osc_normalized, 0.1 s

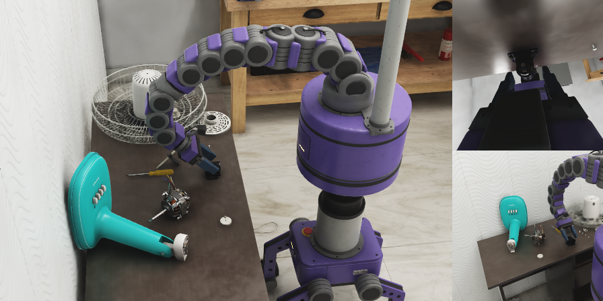R 454 -21 47, -71 0 -71, 1 -100 0, 60. Base. Camera 625 1702 1500, -10 -77 -63, -99 12 0

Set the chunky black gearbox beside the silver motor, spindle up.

[0.001, -0.002, -0.008, 0.000, 0.000, 0.000, -0.28, 0.000, 0.000, 0.000]
